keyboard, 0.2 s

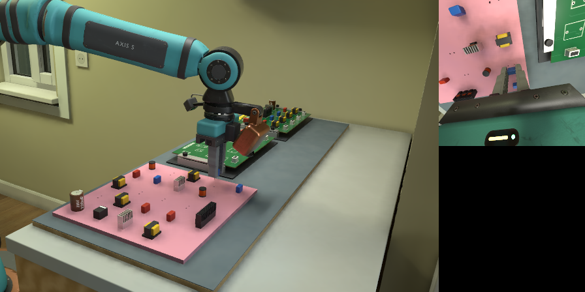R 11 351 836, 0 100 0, 46 0 89, 17. Camera 409, 2 33 94, 100 -5 0

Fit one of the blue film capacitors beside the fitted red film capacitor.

> d6 r9 w32 x17
